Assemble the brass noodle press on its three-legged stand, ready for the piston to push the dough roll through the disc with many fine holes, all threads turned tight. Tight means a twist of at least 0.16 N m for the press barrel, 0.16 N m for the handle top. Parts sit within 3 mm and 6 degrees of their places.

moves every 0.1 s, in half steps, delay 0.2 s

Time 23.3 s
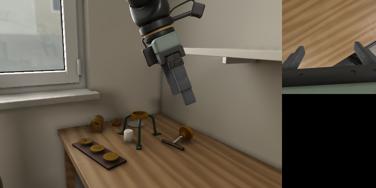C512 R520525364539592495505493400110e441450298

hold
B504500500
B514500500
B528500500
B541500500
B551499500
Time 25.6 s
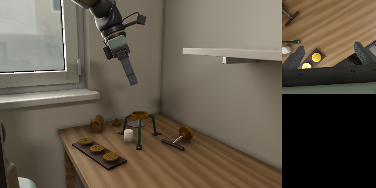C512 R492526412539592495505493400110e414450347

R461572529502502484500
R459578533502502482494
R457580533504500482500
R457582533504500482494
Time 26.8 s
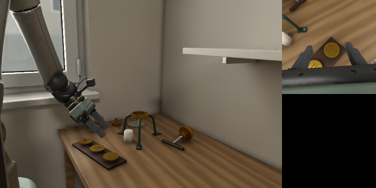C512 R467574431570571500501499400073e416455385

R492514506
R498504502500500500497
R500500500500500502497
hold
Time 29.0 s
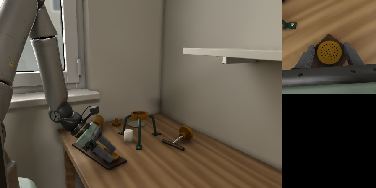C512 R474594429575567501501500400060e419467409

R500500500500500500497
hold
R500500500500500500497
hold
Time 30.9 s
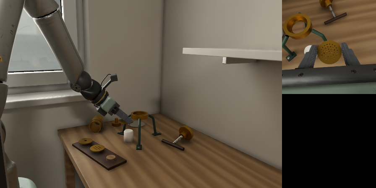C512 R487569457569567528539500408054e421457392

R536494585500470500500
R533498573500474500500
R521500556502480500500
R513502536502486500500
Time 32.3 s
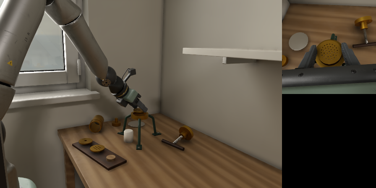C512 R498567483556567549566500425054e431463400

hold
hold
hold
R498500500500498500517
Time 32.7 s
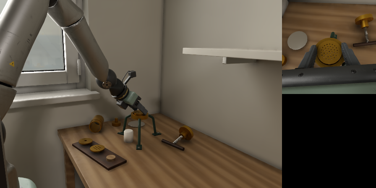C512 R498569483556567549566500425054e432464401

hold
R500500500
hold
hold
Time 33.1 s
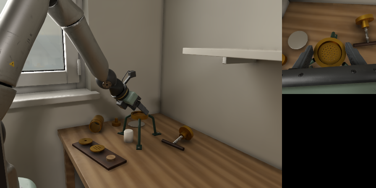C512 R498569483556567550566500425071e433464401

hold
R494484494
R484470486
R463468469500498498500
R447484453502498498497
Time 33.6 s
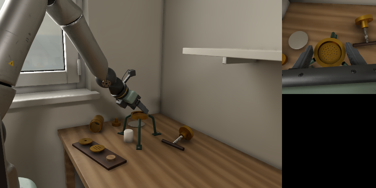C512 R498568482555567549566500425071e432463400

R443524449502496498500
R449562455502494496497
R457582467502494496500
R463578473504494498497
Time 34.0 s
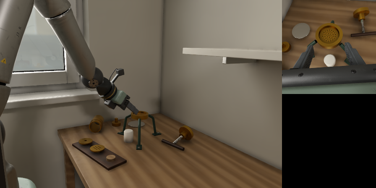C512 R486568472555565552568500427065e428458391

R474562479502496498500
R484540488500498498497
R492520494500498500500
R498506498500500500497
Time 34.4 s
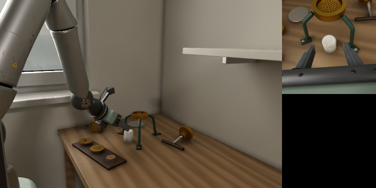C512 R479583467555563555571500429059e435463398

R500500498500500500500
R500500500
hold
R502502502
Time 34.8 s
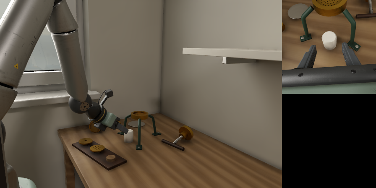C512 R478584466555563555571500430056e436464400

R510512510
R522524518500500500497
R531532529
R533536533500500500497
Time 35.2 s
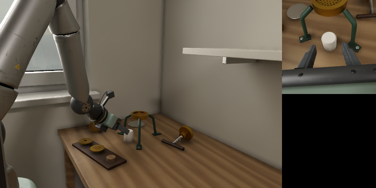C512 R479585467555563555571500430056e437465401

R527532527
R518522518500500500497
R508508508
R504502502
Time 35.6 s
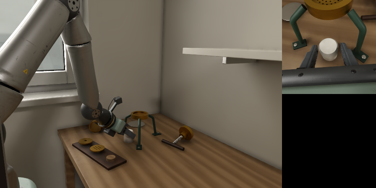C512 R486593473555563555571500430050e443472408

hold
R500500500500500500497
R498500500500500500496
hold
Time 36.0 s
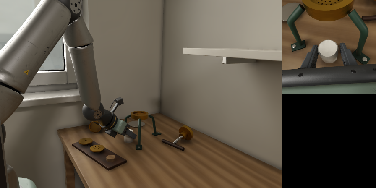C512 R487594474555563555571500430044e444473409

R500500500500500500497
hold
R500500500500500500497
hold
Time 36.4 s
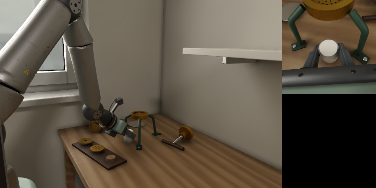C512 R487594474555563555571500430040e444473409

hold
hold
R500500500500500500497
R500500500500500500496
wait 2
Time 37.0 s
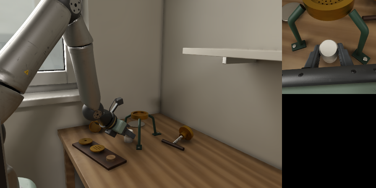C512 R487594474555563555571500430036e444473409

R494488496
R488474490
R484454486500496500500
R486436488500492500497
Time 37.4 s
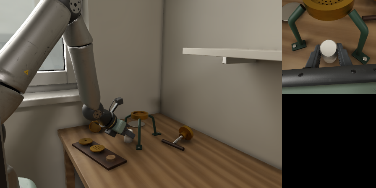C512 R487594474555563555571500430034e443473409

R492418492500488500496
R498410496500484500509
R504408502500482500497e484458418
R510412512500484500500e496470424
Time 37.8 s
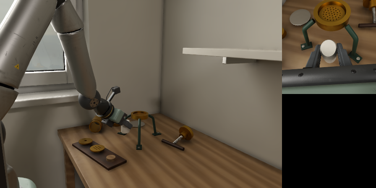C512 R484580472552563558575500434032e437463397

R523436530500488500500e513488458
R531466547500492500496e528506495
R529490545500496500509e534512511
R519500528502498500509e528512511
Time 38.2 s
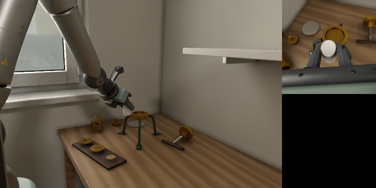C512 R486562474545563564582500443031e436457383

R510502512e516508506
Re504504502
hold
hold
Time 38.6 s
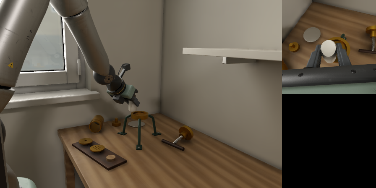C512 R491561481543563565583500445031e441459385

R500500500
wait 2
R514504504e516506502
R528508509e534512503
R534514511e542518503
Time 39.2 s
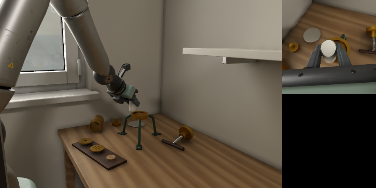C512 R491561481543563565583500445031e441459385

R528518509500500498500e542518503
R516518504
R508516502
hold
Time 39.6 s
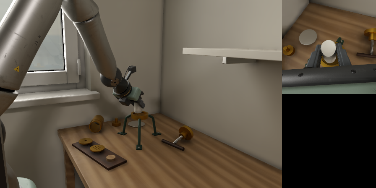C512 R497564483543563565583500445031e449463386

R500504500
hold
hold
R500500500500500500524
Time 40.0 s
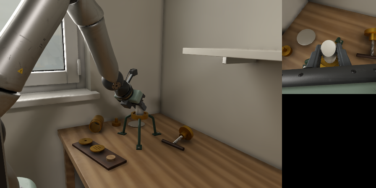C512 R498566483544562565583499444031e452464386

hold
hold
hold
hold
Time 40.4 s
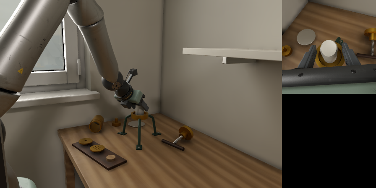C512 R498566483544562565583499444055e452464386

hold
R494488490
R484476480498498500504e485482470
R465470471494496504500
R451474469490492508509
R446490481486488510500
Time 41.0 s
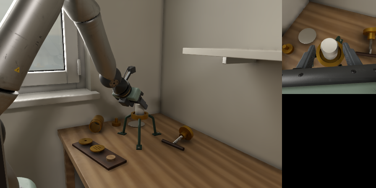C512 R496563480543563564584499445059e450462383

R454512491484488510500
R458522501484486510500
R456522501484486512500
R454522501482486512508
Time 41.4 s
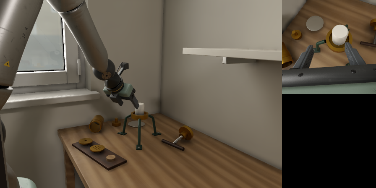C512 R485562477533573560588500453068e439457381

R444526509478480516500
R434530513474476519500
R434536523472474521503
R431540539467470525500
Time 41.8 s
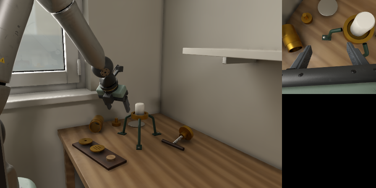C512 R473567478516584552594503465076e429457389

R435540557467466529500
R441538569467464529500
R449534569471466529500
R459528563475470526500e516580590
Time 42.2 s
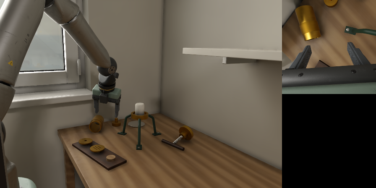C512 R459576488489594531598516486079e428465404

R469520549482478520500e505570572
R475512534488486514500
R488506518494492510500
R496502508
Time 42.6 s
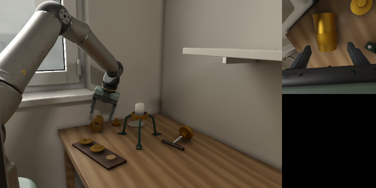C512 R450581500469594510595531501079e431481423

hold
hold
hold
R496514500
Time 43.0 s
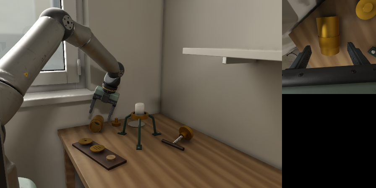C512 R449582502466594508594534503079e432485426

R490532502500500498495
R484546504
R482550504500502500487
R484542504
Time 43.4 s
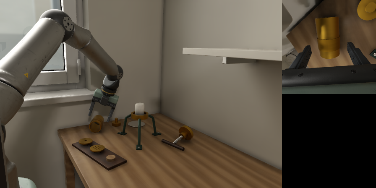C512 R447586502466594508594534503074e432486427

R488530502
R494514500
R500504500
hold
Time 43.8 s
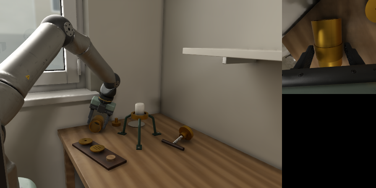C512 R445594503466594508594534502066e431490430

R500500500500500500460
R500500500500500500460
R500500500500500500460
R500500500500500500490
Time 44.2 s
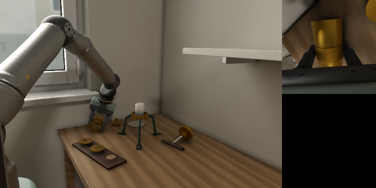C512 R444595503466594508594534502059e431490430

R500500500500500500490
R500500500500500500490
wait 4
R506486492
R512470482
R519454472502500500500
R523446466504502496500
R531442473514512486500
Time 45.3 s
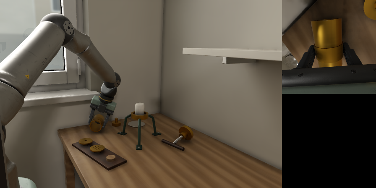C512 R446592501466594508594534502059e431488429

R538440483524522476500
R540440491531526471500
R542440495533528469500
R540438495533528469500
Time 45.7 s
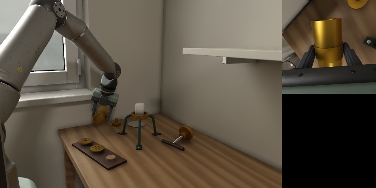C512 R452581496477595520597524496059e428475418

R542438495533528469500
R542436493535528469500
R540436495537528471500
R540436495539526471500
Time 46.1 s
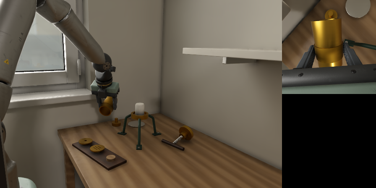C512 R460569494502591542598506481059e420464404

R544440491539526471500
R546448487539526473500
R548456487541524473500
R552466485543522473500
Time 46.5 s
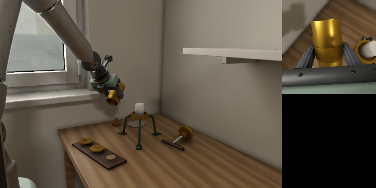C512 R471555493535569564591492458059e418458392

R552476483543522473500
R556490481543520473500
R558500479543518473500
R560504477543518473500
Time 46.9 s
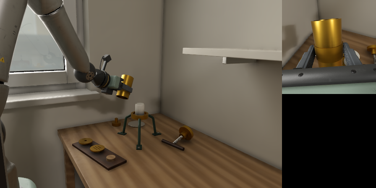C512 R482548489559538572579491440059e424458391

R554502477541518475500
R540502481532514481500
R526500487520510486500
R514498492510504492500
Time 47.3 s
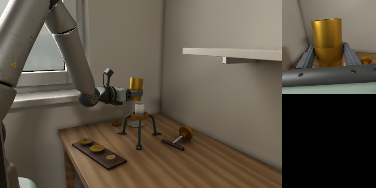C512 R494549484572503569569497428059e431467406

hold
hold
hold
R500500500502502498500
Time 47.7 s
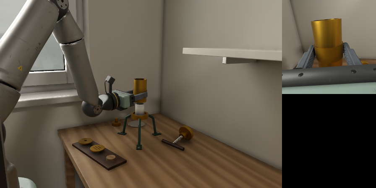C512 R498549483575492566566500425059e434472412

R500506500
R498514500
R500522498
R500530500
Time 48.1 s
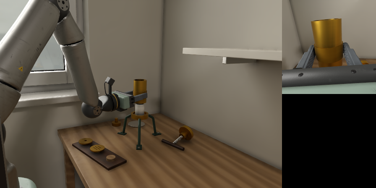C512 R498550483575491565566500425059e434472413

R500534500
R500536500
R500534500
R500526500
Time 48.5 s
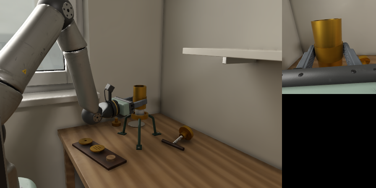C512 R498557482575491565566500425059e436477417

R500516500
R500506500
R498502500
hold
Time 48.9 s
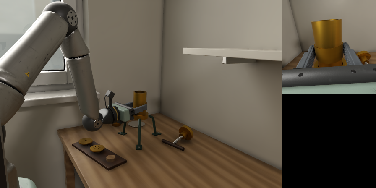C512 R498562482575491565566500425059e437482422

hold
R500498500
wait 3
R500500500500500500517
hold
R500504500
hold
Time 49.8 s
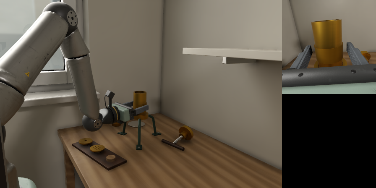C512 R498562482575491565565500424076e437482422

R500500500500502504500
R502498498496510512500
R506498498492522522500
R508498498489534534500
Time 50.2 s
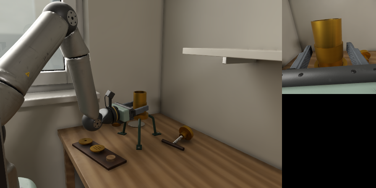C512 R498563482577493564564501423076e437482422

R508498498487542544500
R504498496485544550500
R502498496483544550500
R500498496483546550500e502486480
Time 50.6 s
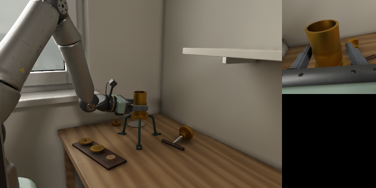C512 R500562482588515545544507411076e432474415

R498498496487546550500
R498498494491548550500
R496496494497550550500
R494498494509550546500
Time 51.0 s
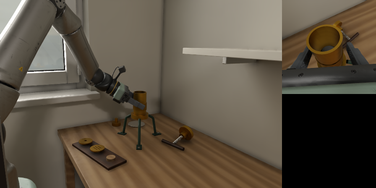C512 R500561481583555507504507400076e432470410

R494498494519552540497
R494496494523554536500
R496496496525554535497
R496494498527554533500e540508491
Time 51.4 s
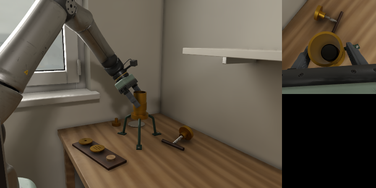C512 R499560480558580486464510407073e439473411

R494492500527554533500
R494492502525554533500
R494492502525552533497
R496492502525552533500
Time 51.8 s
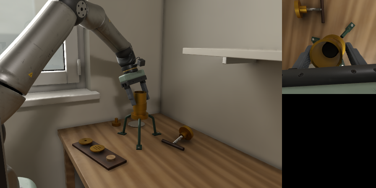C512 R498559480534593485431513429071e447475409

R498490502523546528500
R498492504518534520500
R498494504512522514500
R498498502
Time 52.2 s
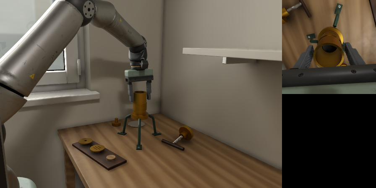C512 R497557481505600497406503465068e453475405

hold
hold
hold
R500502500500502500476
R500502500500508500500
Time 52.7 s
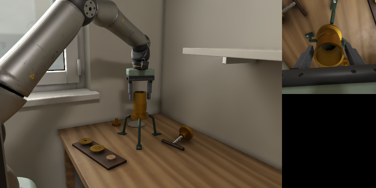C512 R497556481500600500404500472068e455475404

R500502500500540500500
R500502500500576500500
R500502500500592500500
R500502500500596500500
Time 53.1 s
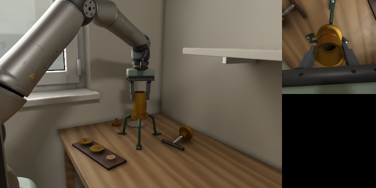C512 R497556481500600500401500485055e454475404

R500502500500598500500
R500502500500596500500e488502510
R500502500500596500500
R500502500500596500500
